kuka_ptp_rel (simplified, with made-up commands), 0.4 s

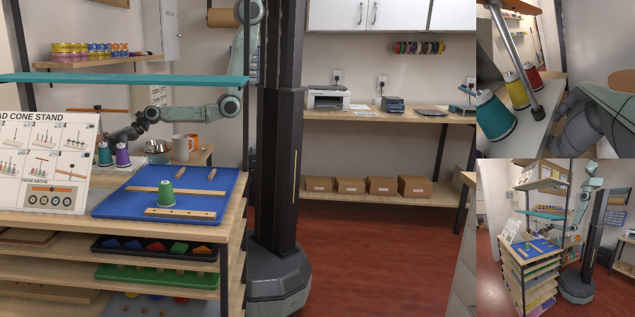R joints 25 7 84 27 -43 24, 676 -146 869, 47 49 -74, 71 -71 -1, 16, tips 17 33 148, 20 84 150, 8 52 82, -14 50 72. Torso joints 741. Base. Camera 1096 1293 1327, -57 -76 -31, -80 60 0

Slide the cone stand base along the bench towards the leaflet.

PTP_REL {A1 -1.18, A2 0.51, A3 -0.54, A4 -1.18, A5 0.55, A6 1.54}
GRIP(19.6)
SET_thumb({thumb_x -0.4, thumb_y -1.7, thumb_z 0.4})
SET_middle({middle_x 0.0, middle_y -0.1, middle_z 4.1})
SET_ring({ring_x 0.0, ring_y -1.2, ring_z 3.0})
